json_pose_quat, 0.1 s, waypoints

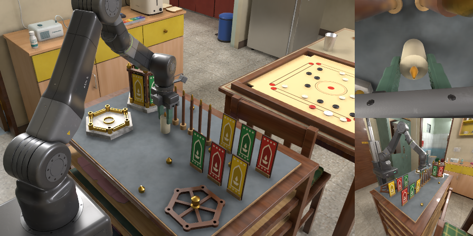R 593 140 84, 0 0 -100, 0 -100 0, 36. Base. Camera -136 -717 830, 57 61 -55, 74 -68 0
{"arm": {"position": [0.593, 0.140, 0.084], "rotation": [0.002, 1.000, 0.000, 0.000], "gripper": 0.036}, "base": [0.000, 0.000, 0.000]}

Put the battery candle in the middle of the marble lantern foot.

{"arm": {"position": [0.561, 0.187, 0.109], "rotation": [0.000, 1.000, 0.000, 0.000], "gripper": 0.027}}
